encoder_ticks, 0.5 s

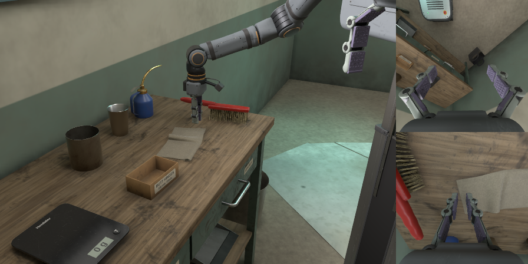R joints -9 48 77 50 -73 30, 365 -511 52, 0 0 -100, 65 76 0, 18. L joints -3 132 120 127 -67 24, 402 337 456, 0 0 -100, 0 100 0, 106. Torso joints 873. Camera 742 658 599, -28 -85 -44, -95 31 0
1949,2594,2929,2621,1217,2395,18,2009,3550,3413,3488,1282,2317,106,873

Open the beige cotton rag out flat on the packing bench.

2112,2526,2770,2539,1186,1775,18,2010,3548,3413,3487,1280,2317,106,873
